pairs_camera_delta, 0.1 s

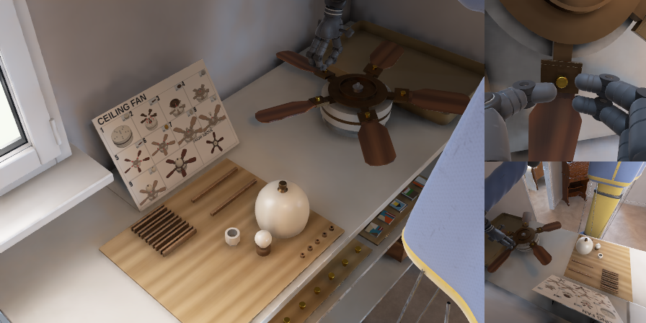R 281 -327 1946, -10 85 51, -69 31 -65, 20, tips 0 -22 159, 15 21 161, -15 20 160. Base. Camera 1996, -3 -75 -66

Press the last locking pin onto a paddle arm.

position x=-5 y=+4 z=-8 rotation rx=-0.1 ry=+0.0 rz=+0.0 grip=-1 thumb thumb_x=+0 thumb_y=+0 thumb_z=-1 index index_x=+0 index_y=+0 index_z=+0 middle middle_x=+0 middle_y=+0 middle_z=+0 | base forward=+0 left=+0 turn_left=+0.0
